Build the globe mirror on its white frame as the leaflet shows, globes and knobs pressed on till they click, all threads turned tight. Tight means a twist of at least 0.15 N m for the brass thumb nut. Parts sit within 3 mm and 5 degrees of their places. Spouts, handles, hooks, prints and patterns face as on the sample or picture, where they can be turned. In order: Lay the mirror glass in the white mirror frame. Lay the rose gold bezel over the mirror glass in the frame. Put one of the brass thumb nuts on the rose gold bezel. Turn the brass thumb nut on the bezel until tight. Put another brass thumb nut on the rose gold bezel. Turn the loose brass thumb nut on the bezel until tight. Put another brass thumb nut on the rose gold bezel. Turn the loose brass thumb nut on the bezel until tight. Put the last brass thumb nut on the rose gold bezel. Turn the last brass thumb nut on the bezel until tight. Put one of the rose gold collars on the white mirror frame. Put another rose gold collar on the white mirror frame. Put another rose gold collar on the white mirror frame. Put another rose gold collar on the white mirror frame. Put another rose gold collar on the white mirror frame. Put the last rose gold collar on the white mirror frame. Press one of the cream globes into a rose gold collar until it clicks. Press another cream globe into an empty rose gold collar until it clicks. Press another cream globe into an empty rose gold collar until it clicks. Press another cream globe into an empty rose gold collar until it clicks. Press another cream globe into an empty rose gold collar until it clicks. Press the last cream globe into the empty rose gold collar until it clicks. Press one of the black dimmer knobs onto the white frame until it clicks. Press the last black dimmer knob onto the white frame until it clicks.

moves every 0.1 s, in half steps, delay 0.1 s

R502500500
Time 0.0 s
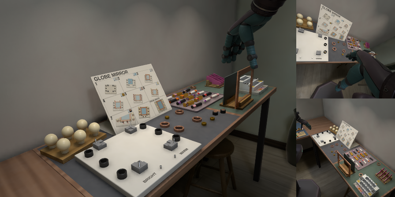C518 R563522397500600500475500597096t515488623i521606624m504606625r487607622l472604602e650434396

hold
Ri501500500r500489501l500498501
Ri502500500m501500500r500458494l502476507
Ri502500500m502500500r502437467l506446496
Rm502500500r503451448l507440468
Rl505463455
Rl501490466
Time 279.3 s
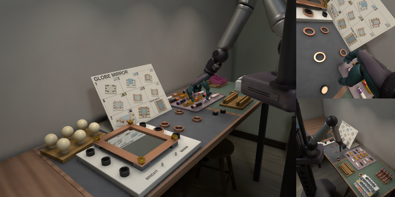C518 R571587521510599498402510519057t515511624i524583625m507582625r490540566l479539560e637456516

R603502605500486502500
R603504605501486504500e645552523
R604506603501486504500e639556513
R602506602500486506500e629562506
R602506602500484506500e621566502
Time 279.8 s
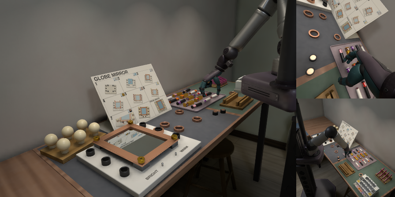C518 R590588541508600499401508509057t515511624i524583625m507582625r490540566l479539560e667467521

R602508602502484507500
R602510602500484506500
R602510602500486506500
R602512602500486506500
R602514601500486506500
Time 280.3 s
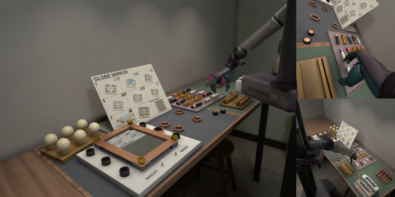C518 R611590563503600500400503498057t515511624i524583625m507582625r490540566l479539560e687482521

R600516600500484506500
R598520600501484504500
R595526597500486502500
R582534583500488500500
R564538566500492500500
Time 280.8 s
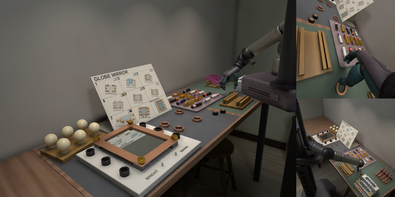C518 R631594584500600500401500487057t515511624i524583625m507582625r490540566l479539560e692497525

R540528539
R520516518
hold
hold
hold
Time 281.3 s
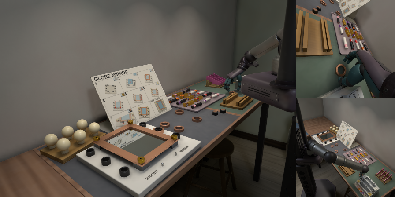C518 R638599591500600500401500485057t515511624i524583625m507582625r490540566l479539560e691503527

R498498500
hold
R496498499
hold
R497498497
hold
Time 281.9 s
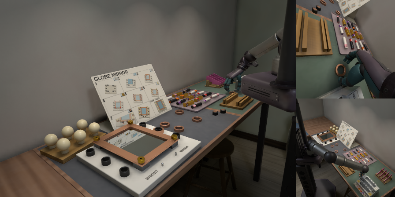C518 R637599591500600500401500485057t515511624i524583625m507582625r490540566l479539560e691503527

hold
hold
R499512498
R497524495
R497530495
R499526498
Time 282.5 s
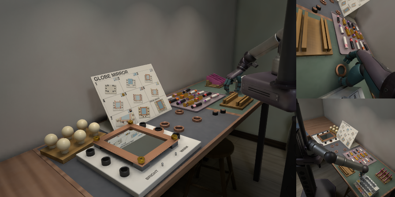C518 R637602590500600500401500485057t515511624i524583625m507582625r490540566l479539560e691505528

R500516498
hold
R499502498
hold
hold
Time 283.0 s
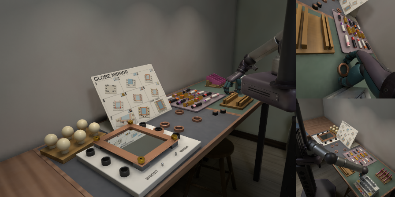C518 R637604590500600500401500485057t515511624i524583625m507583625r490540566l479539560e691506528

hold
hold
R500500498
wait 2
R503498497t500505500i500495500m500495500
hold
R503498497t500505500i500495500m500495500
Rt500504500i500495500m500495500
Rt500504500i500495500m500495500
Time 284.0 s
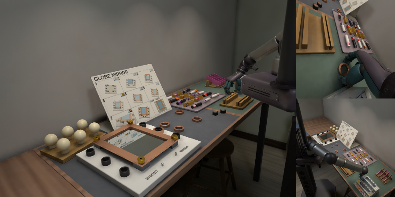C518 R637604590500600500401500485044t515516624i524576625m507576626r490540566l479539560e691506528

Rt500504500i500495500m500495500
Rt500499500i500495500m500500499
R500500498t500506499i499498499m500497499
Rt501514498i499496499m500494498r500500497l500500497
R499494498t501520496i499493498m499492498
R494472492t501518497r500500497
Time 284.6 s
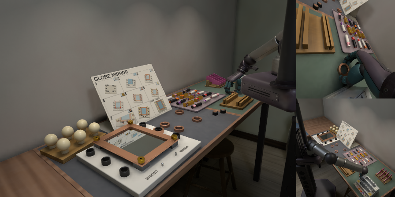C518 R638604590500600500401500485041t515518624i524573625m506574625r490540564l479539557e691506528

R483444485500502500500t501518497i499491499m500491498r500500497l501501498
R461426467500506500500m500490498l501501498
R439420447500508500500r500500497l501501498
R417434429500510500500i499491498r500500497l500500498
R403448417500510500500
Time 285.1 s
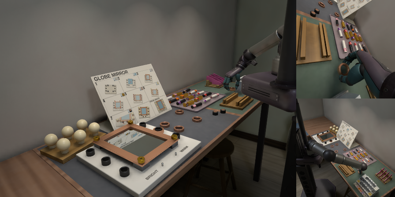C518 R631592585500600500401500488040t515518624i524573626m506573625r490540560l479540554e691493524

R396464414500510500500m500491497r500501497l500500498
R395474411500510500500
R393482409500510502500
R393486409500512502500r499501499l500501499
R393488409500512500500
